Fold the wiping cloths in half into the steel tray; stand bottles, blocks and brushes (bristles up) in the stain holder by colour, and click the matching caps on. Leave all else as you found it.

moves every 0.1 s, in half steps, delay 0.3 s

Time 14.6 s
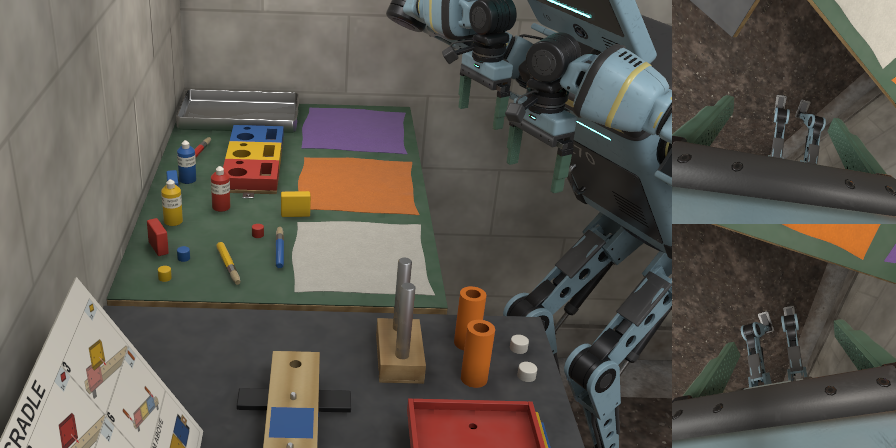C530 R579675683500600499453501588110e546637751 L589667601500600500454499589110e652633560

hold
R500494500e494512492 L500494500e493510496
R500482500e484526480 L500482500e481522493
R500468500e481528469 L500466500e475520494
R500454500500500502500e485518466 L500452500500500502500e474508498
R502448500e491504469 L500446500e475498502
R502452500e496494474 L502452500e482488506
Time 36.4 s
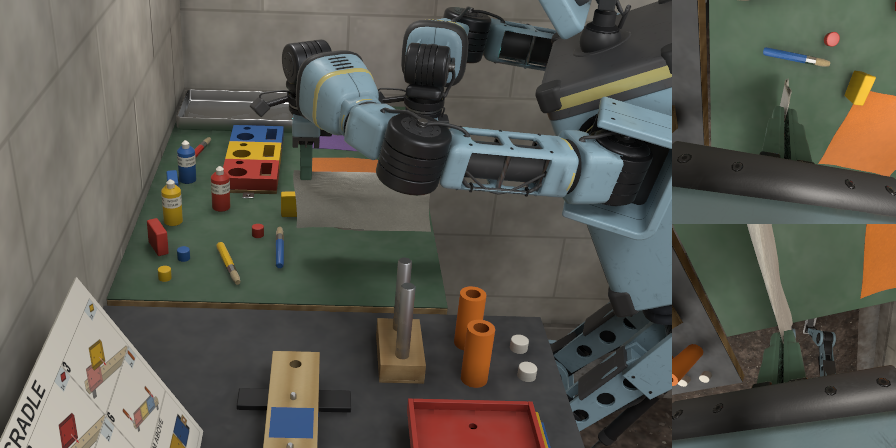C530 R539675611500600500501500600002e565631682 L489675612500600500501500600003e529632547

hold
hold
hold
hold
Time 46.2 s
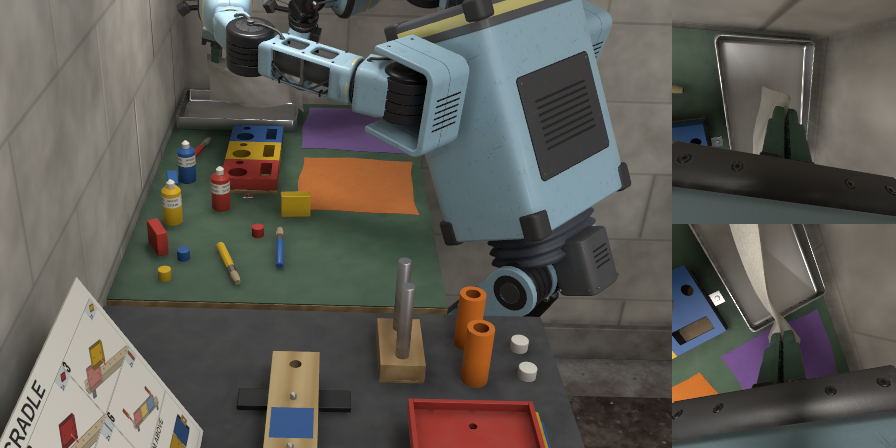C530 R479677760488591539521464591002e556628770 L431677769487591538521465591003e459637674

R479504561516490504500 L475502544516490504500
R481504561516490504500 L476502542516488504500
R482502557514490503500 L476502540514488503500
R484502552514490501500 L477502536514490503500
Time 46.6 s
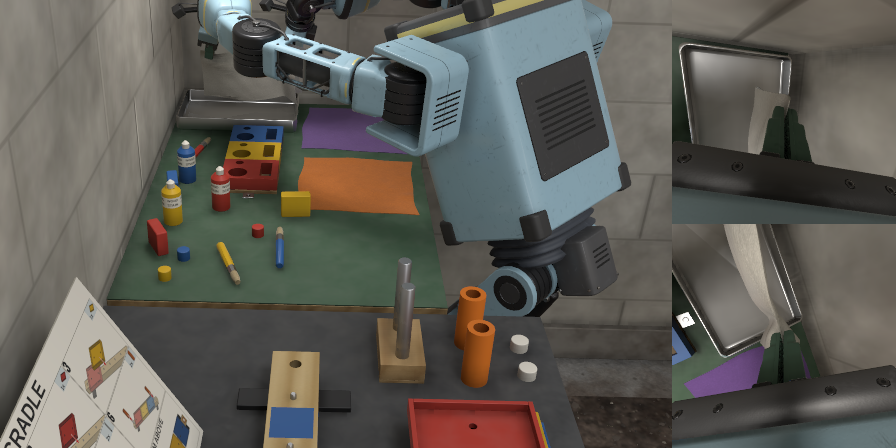C530 R474678774481586548515454588002e557629772 L425678779482586548515454588003e462640679

R489502538510492500500 L483502527510494502500
R492502525506496501500 L488500516506496501500
R495500511504498501500 L494498509503498503500
L498500501501498502500
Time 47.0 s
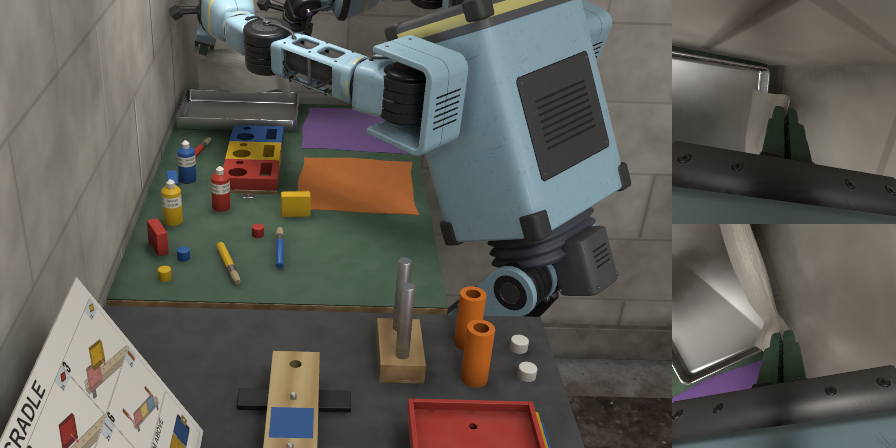C530 R471679786477580555510445583002e558630774 L421679787477580555510446583003e467641687

hold
hold
hold
hold
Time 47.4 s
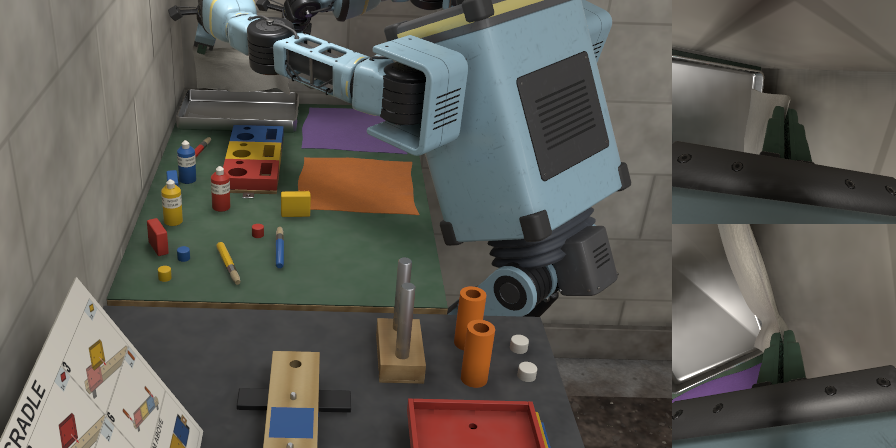C530 R470679788475579557509444582002e558630774 L420679788475579556509444582003e469642689

hold
hold
hold
hold
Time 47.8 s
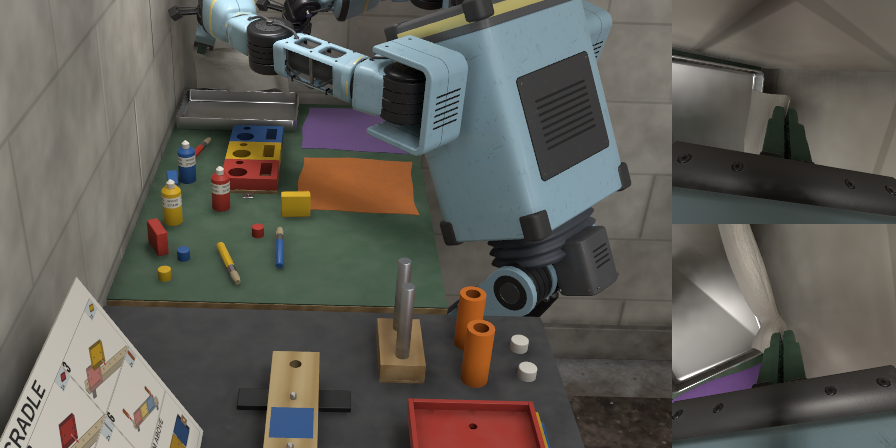C530 R470679788475579557509444582002e558630774 L420679788475579556509444582003e469642689

hold
hold
R502500500499500498500
R502502499499502496500 L500502500
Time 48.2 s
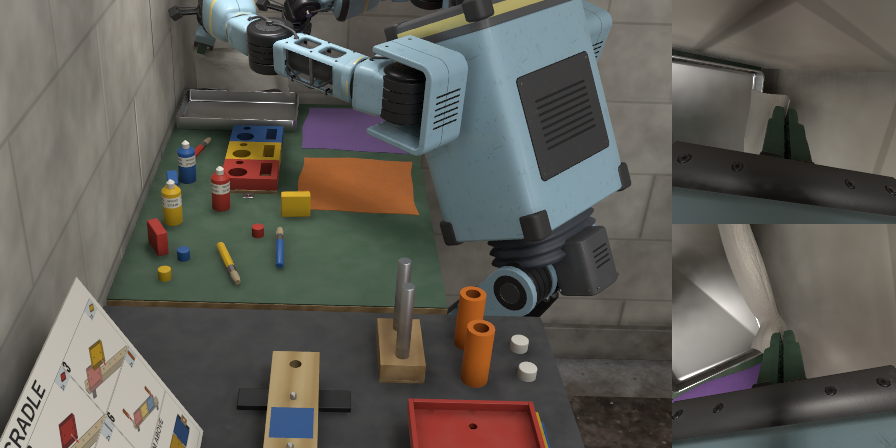C530 R470679788475579557509444582002e558630774 L420679788475579556509444582003e469642689

R500506498498504491500 L500504500
R500508498497504487500 L498508500
R500508500497504485500 L498508500
R502508499497504485500 L500510500
R502508499497504485500 L500510500
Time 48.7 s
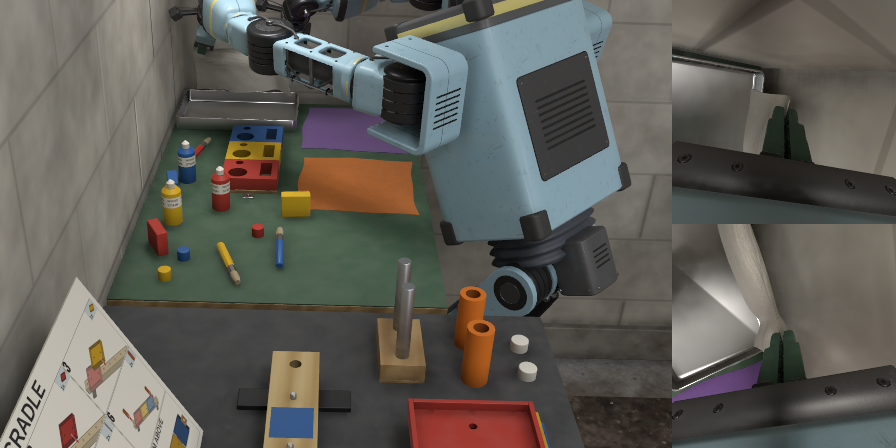C530 R470679788479580556508444583002e557631772 L420679788475579556509444582003e469642689

R502510499497504485500 L500512498
R500514498 L500516498
R500518498 L500520498
R500520498 L500520500
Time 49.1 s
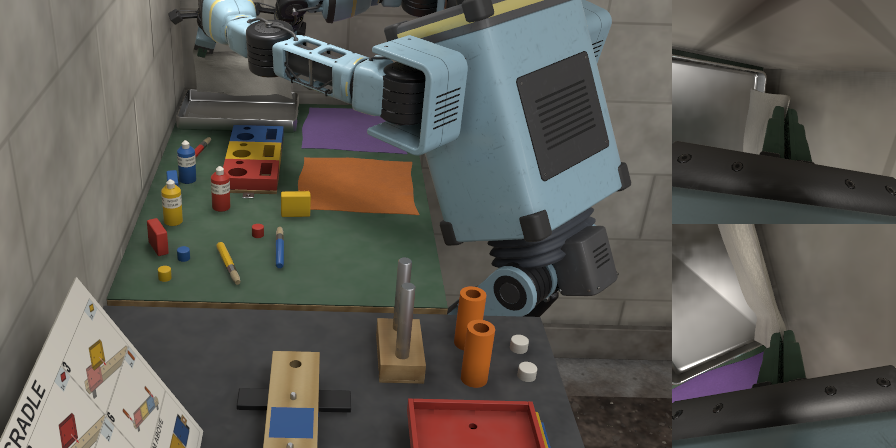C530 R470681788490583554504446584002e552633766 L420681788475579556509444582003e469643689

R500520498 L500518500
R500520498 L500520500
R500518498 L499520498
R500514500 L500514498
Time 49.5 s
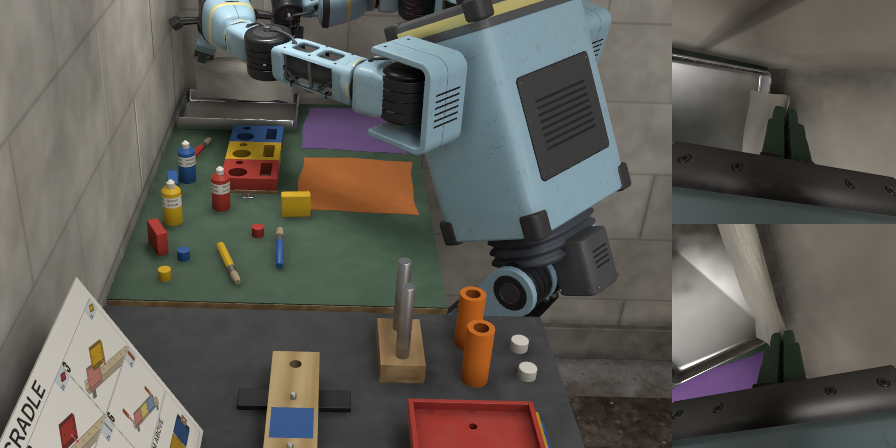C530 R470685787493584554503446584002e551635764 L420685788475579556509444582003e468645688

R500508500 L500508500
hold
hold
hold
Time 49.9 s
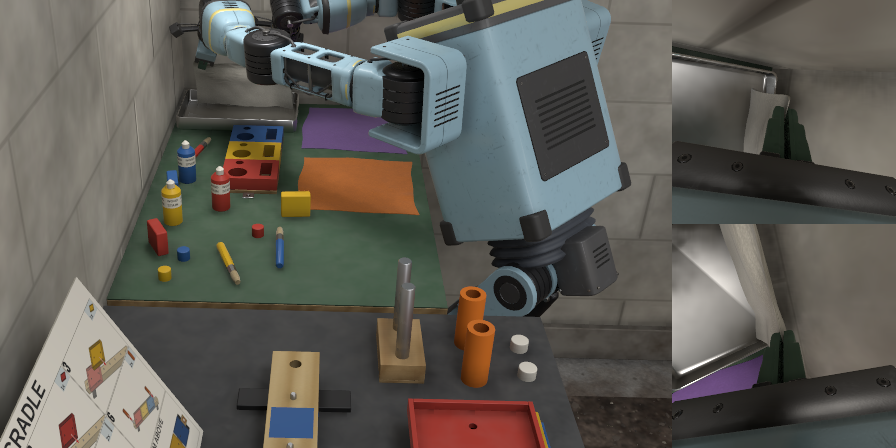C530 R470689787493584554503446584002e550637764 L420689788475579556509444582003e467647687

hold
hold
L499500498
hold
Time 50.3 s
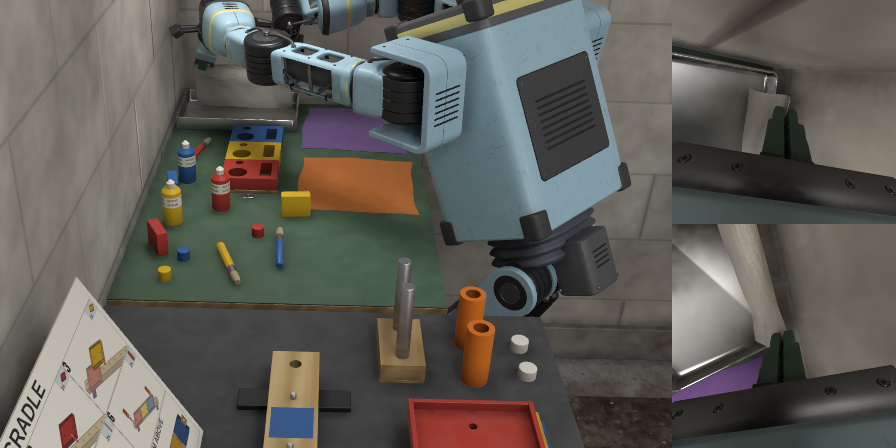C530 R470689787493584554503446584002e550637764 L420689788475579556509444582003e468647687

hold
hold
hold
hold
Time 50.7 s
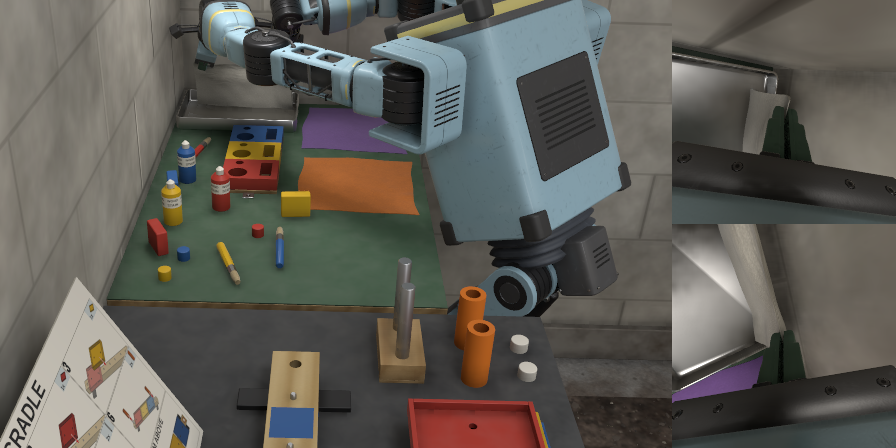C530 R470689787493584554503446584002e550637764 L420689787475579556509444582003e467647687

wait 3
R501502496 L499500498500500498500
R500502492 L500502492
R499504485498500500500 L500504484497500497500
R499506479496498501500 L499506477495502497500
R500508475494498501500 L500506475495502497500
R502508474 L500508473495500497500
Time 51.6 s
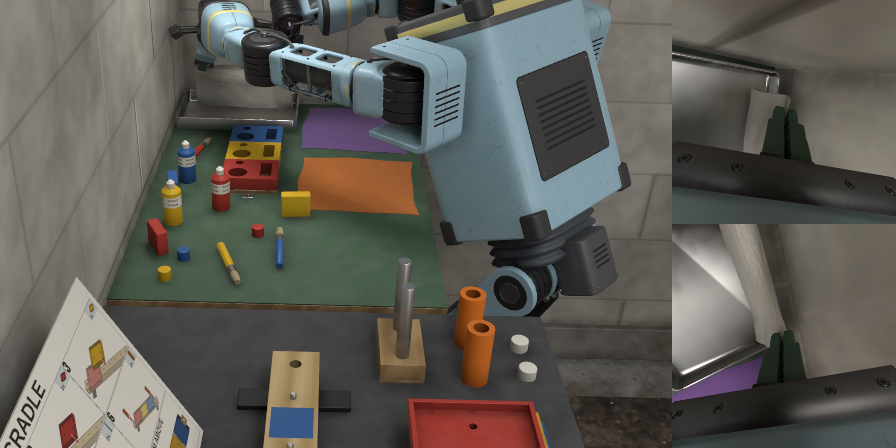C530 R470689786493584554503446584002e550637764 L420689786476579556508444583003e466647686

R500510473496500501500 L500512475495500497500
R500512475496498501500 L498512475495500497500
R499514477496498501500 L500514475495500497500
R499514477496500501500 L500514475495500497500
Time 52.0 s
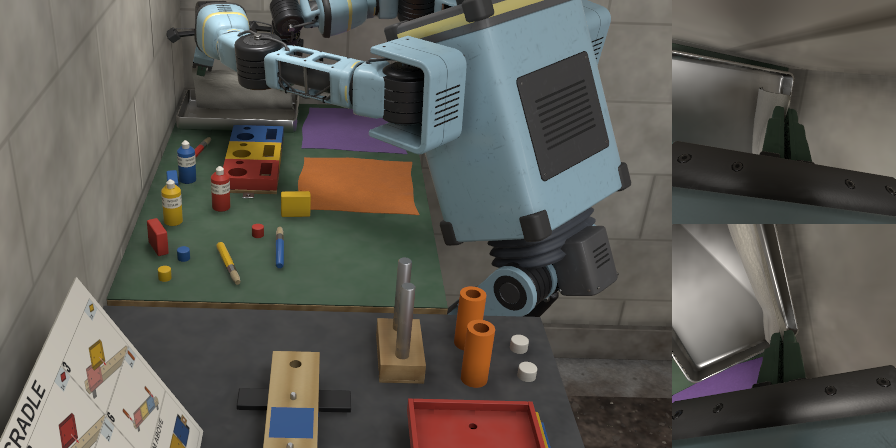C530 R470691780492586551503449586002e550638764 L420691781478582553507448585003e463647681

R500516475496500501500 L499516477495500497500
R500516475496500501500 L499516479497500497500
R501518480496500501500 L499518479497500497500
R501518480496498501500 L499518479495500497500
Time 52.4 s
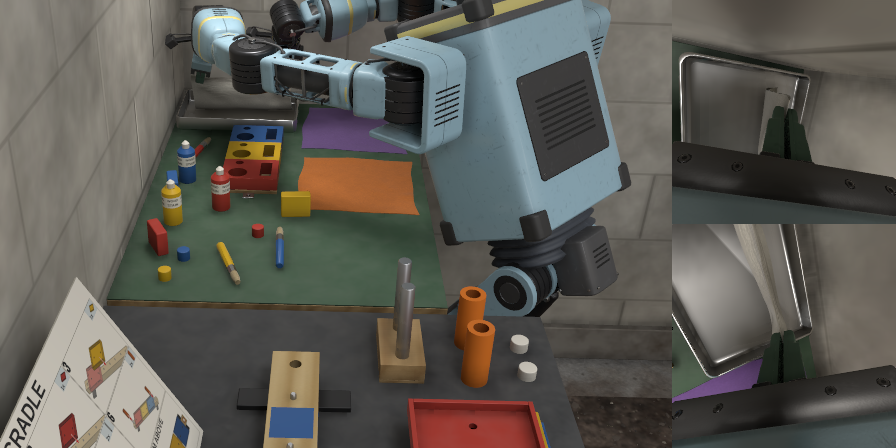C530 R470694775491587548503452588002e550639763 L419694775480585550506451587003e461648677

R500520482496498501500 L498520481
R500520482496500501500 L500520484496502499500
R500520482 L498522481494502499500
R500520482498500501500 L498522481495500497500
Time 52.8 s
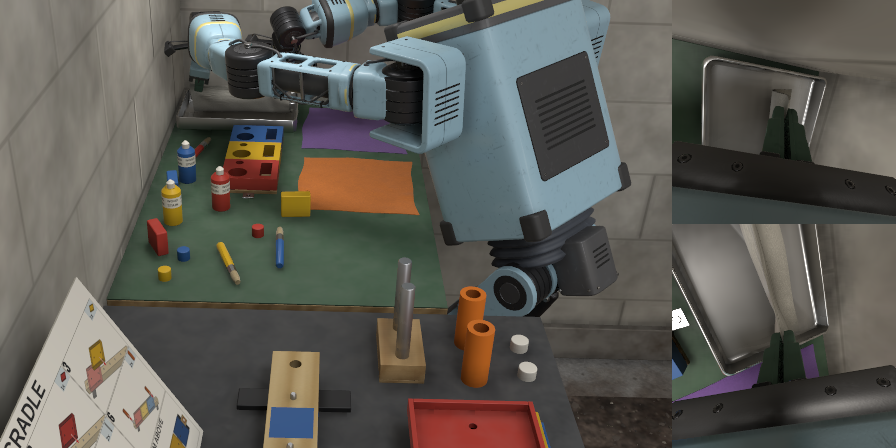C530 R470698770490589545503455589002e550640763 L419698771483587547505453588003e459650674

R500522484496498501500 L498522483497498497500
R499522485496498501500 L499522485497500497500
R499524485496500501500 L499522485494500499500
R499524485496500501500 L499524485494500499500
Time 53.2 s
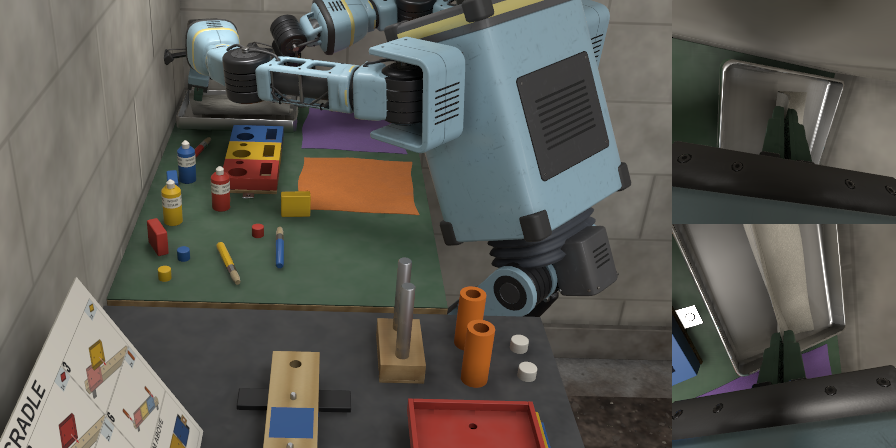C530 R470702766489590543503457590002e549643763 L419703767484588544505456590003e458651672

R501524488496500501500 L499524487495500497500
R501524488494500499500 L498526489495500497500
R500524492494500499500 L498524491495500497500
R500522492496500501500 L498522491495500497500
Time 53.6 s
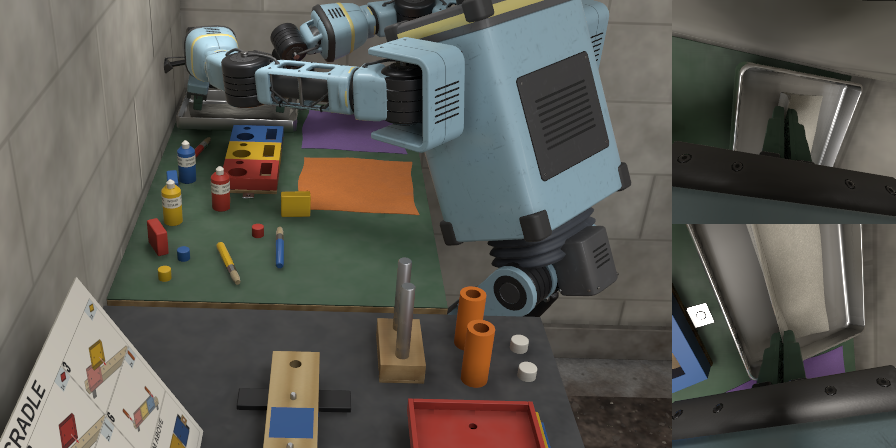C530 R469708763488591540503460592002e549646762 L419708764486590541504459591003e458653671

R499518494496498501500 L499516494494500499500
R501512496 L499510496
L499506498
R500502500
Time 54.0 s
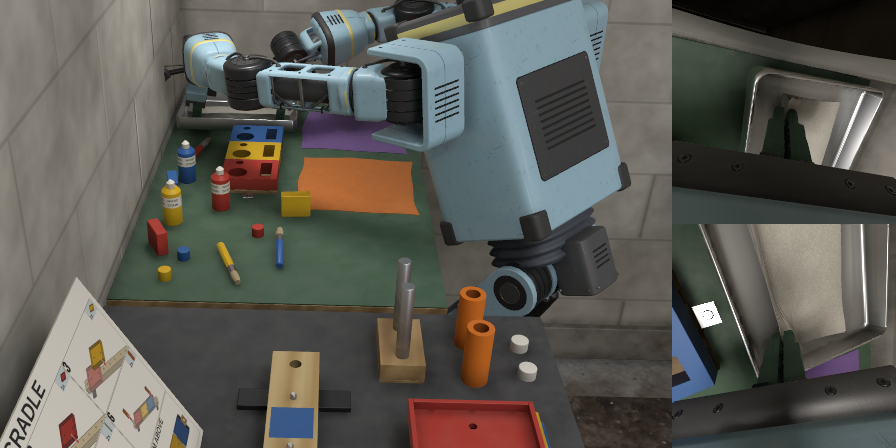C530 R469713761488592536503464593002e549649762 L419713762488592537503463593003e459655672

hold
hold
hold
R500500500500500500516 L500502502500500500515
hold
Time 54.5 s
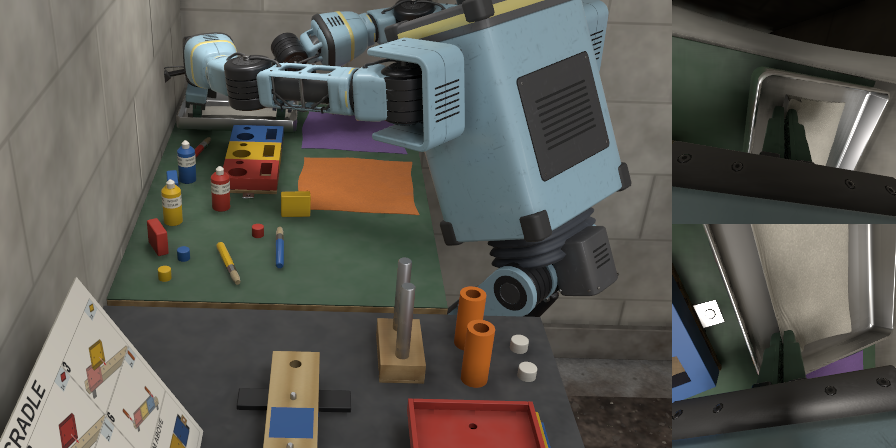C530 R469714761488593535503465593002e549649762 L419713761488592536503464593003e459655672

hold
R500500502 L500500500
hold
hold
hold
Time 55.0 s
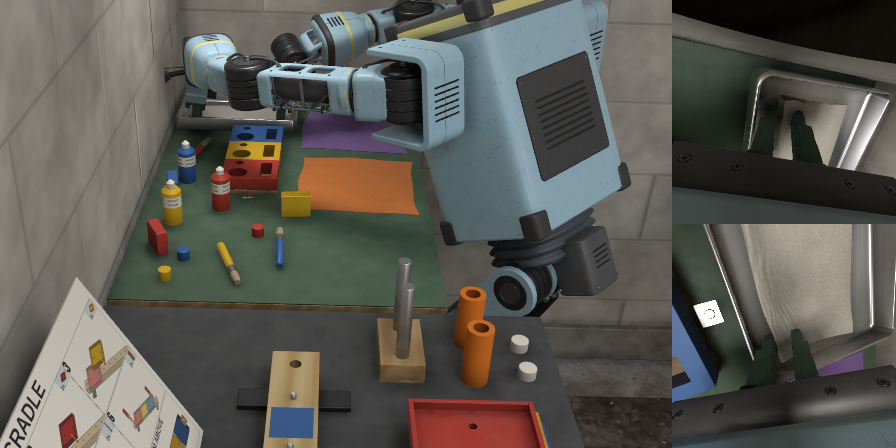C530 R469714761488593535503465593018e549649762 L419714762488592536503464593018e459656673

R500496500 L500496500
R500492498 L500492498
R501486496 L500486498
R501482496 L501482496
R501476496 L503474497
R501470494500500500536 L503468495500500500536
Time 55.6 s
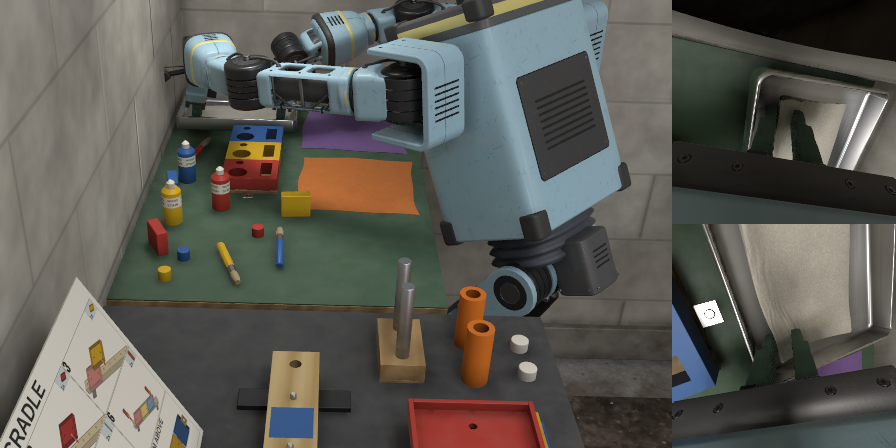C530 R469713761488593535503465593018e549649762 L419713761488592536503464593018e459655672

R501460494 L501462494
R504456493 L502456492
R504450493 L502448492
R502446490 L504446491
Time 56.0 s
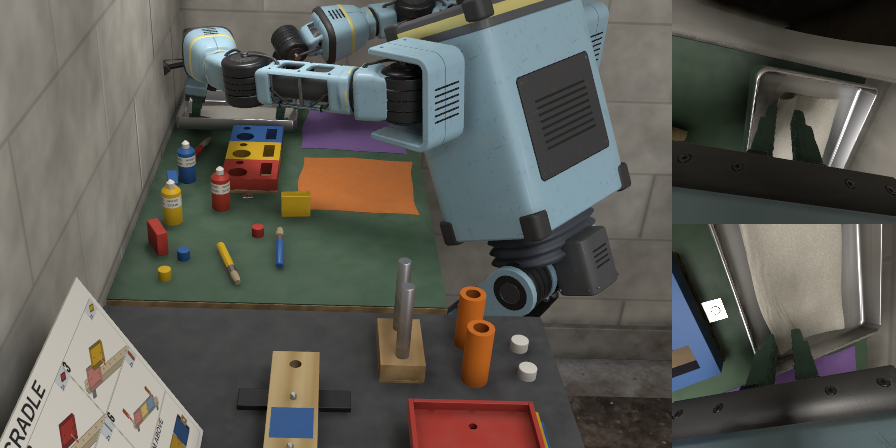C530 R470708760488593535503465593022e549646763 L419707761488592536503464593018e458653670

R502446490 L502446490e495466488
R502450490 L502452490
R501460494 L503460495
R503472495 L501472494
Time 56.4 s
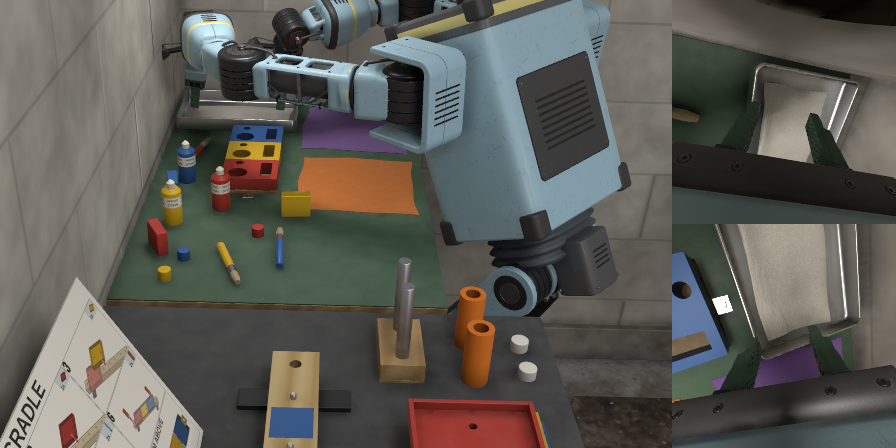C530 R470697758487593535503465593054e550640763 L419697759488592536503464593054e456648667

R500484498 L500482498
L500494500
hold
R500500500
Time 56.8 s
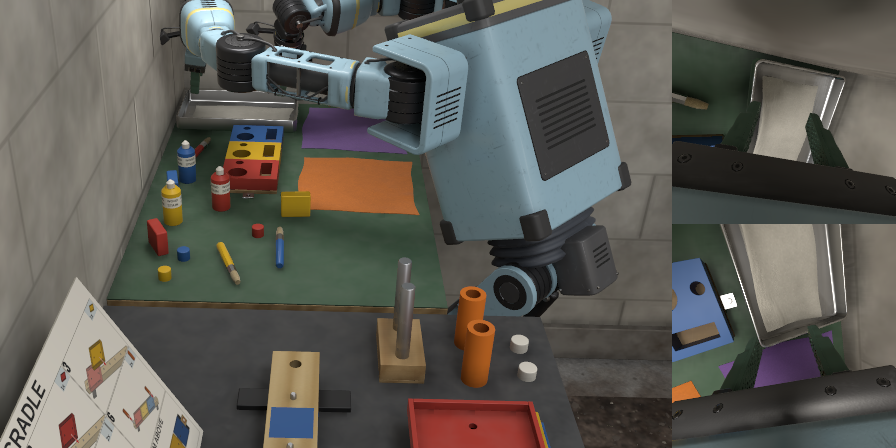C530 R471688757488593535502465593054e550635763 L420688757488592536504464593054e455642665

hold
hold
R500500498
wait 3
B496499501
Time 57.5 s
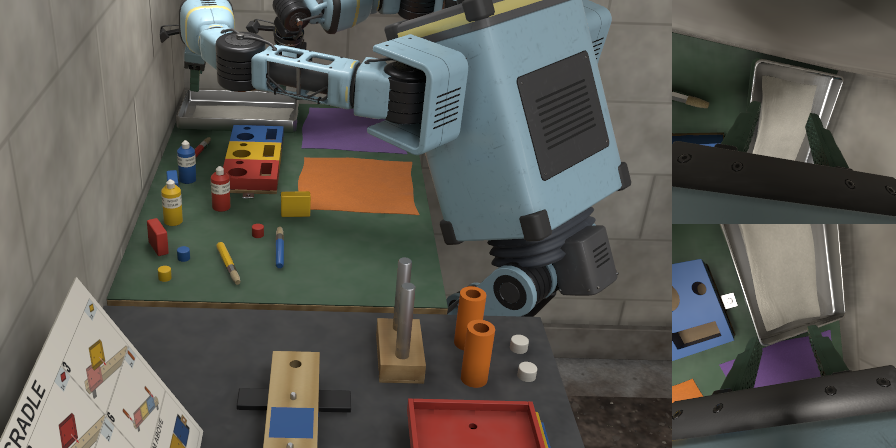C530 R471687756488593535502465593054e550634763 L420687757488592536503464593054e455642665

B485494502
B472488504
B460482506
B452479508
L504496499500500500500 B449478508
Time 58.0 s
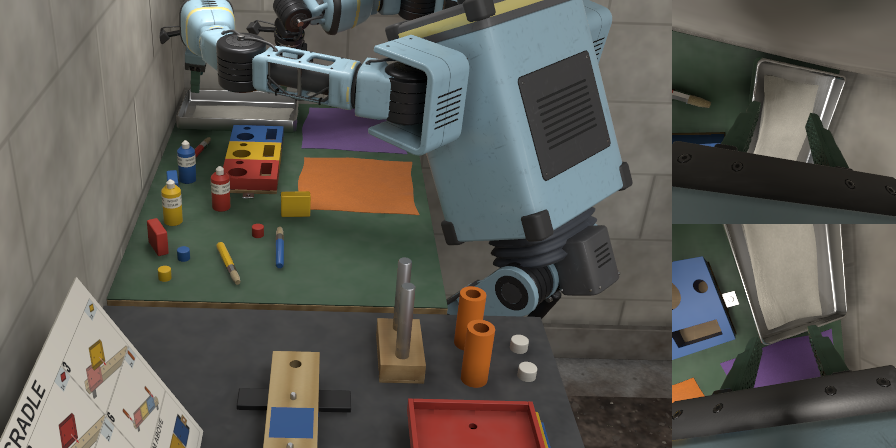C530 R472688755488593535502465594054e552634761 L421688756488593536503464593054e458642664

B452479507
B461483506
B473489504
L494506501 B488495502
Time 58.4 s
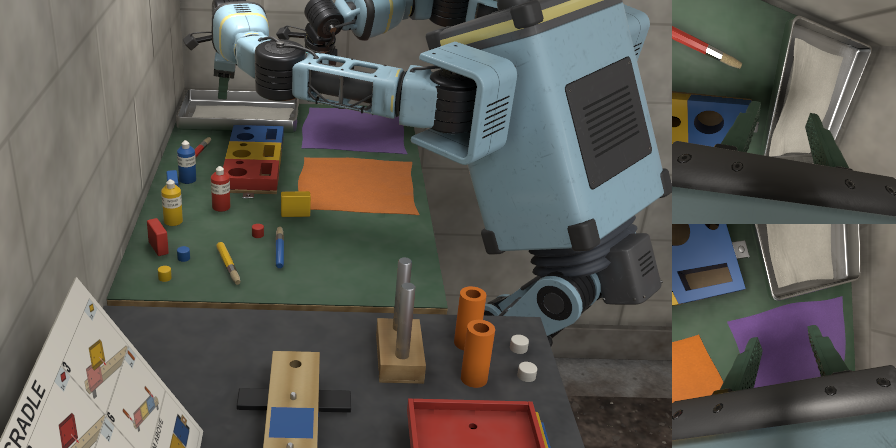C530 R491687744487593535500465594054e570634753 L440687744487593536501464593054e478642653

hold
hold
hold
hold
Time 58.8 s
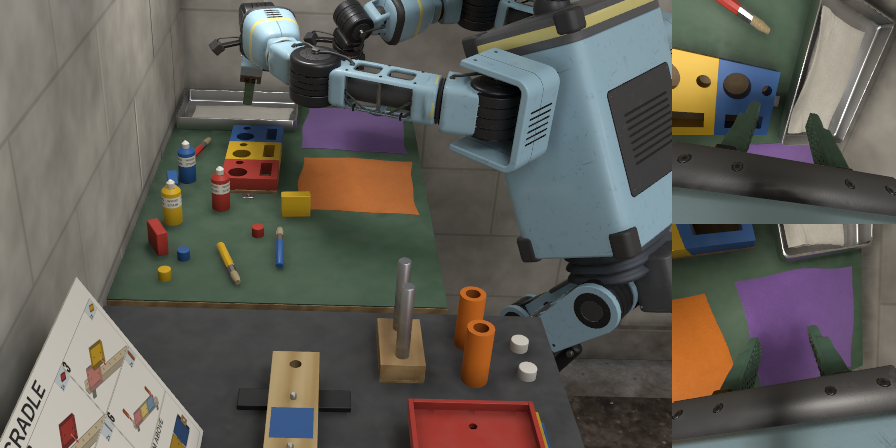C530 R504687738486593535499464593054e582634747 L453686736487592536500464593054e491642647

hold
hold
hold
hold
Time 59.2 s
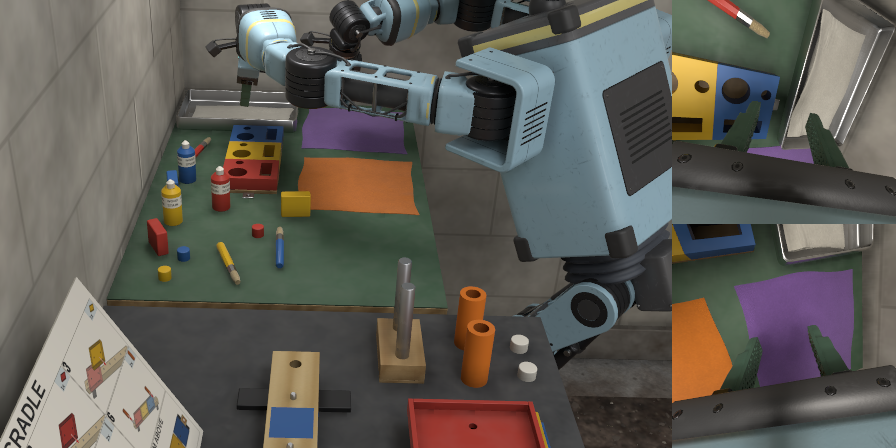C530 R502687738486593535499465594054e581634748 L451687737487593536500464593054e490642647

hold
R507502489498500500500 L506502491498500500500
R516504477496500499500 L515504479496500499500
R526506459493502496500 L528506461491500496500
